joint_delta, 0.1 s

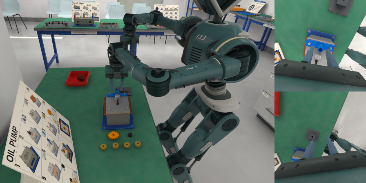R joints 99 65 -90 117 -83 95 -67, 397 -279 223, 0 0 -100, -87 -49 0, 40. L joints 78 10 -79 79 77 -96 -23, 489 -7 143, 1 -1 -100, -100 0 -1, 40. Torso joints 384. Base. Camera 526 830 638, -15 -84 -52, -99 14 4

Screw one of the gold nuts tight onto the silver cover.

R499500500500499499501500 L531510515514528472516500 B500500500
